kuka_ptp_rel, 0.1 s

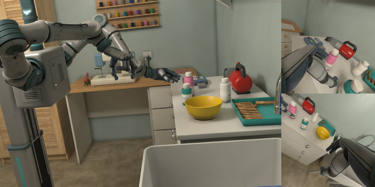R joints 150 53 55 128 66 83 -131, 466 -125 1082, 1 0 -100, 100 -4 1, 55, tips 15 13 122, 24 83 123, 7 82 123, -9 32 78, -19 32 71. L joints 133 26 22 110 12 65 8, 670 206 974, 81 -33 -48, -38 -92 0, 76, tips 15 -2 122, 21 -93 122, 4 -93 123, -12 -94 119, -28 -93 102. Torso joints 782. Camera 678 -1226 1317, -13 95 -27, 99 11 -11

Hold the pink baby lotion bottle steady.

R: PTP_REL {A1 -0.02, A2 0.08, A3 -0.05, A4 0.03, A5 -0.04, A6 -0.04, A7 -0.01}
L: PTP_REL {A1 1.16, A2 1.46, A3 -0.98, A4 -0.59, A5 1.49, A6 -1.82, A7 -1.60}
L: GRIP(76.6)
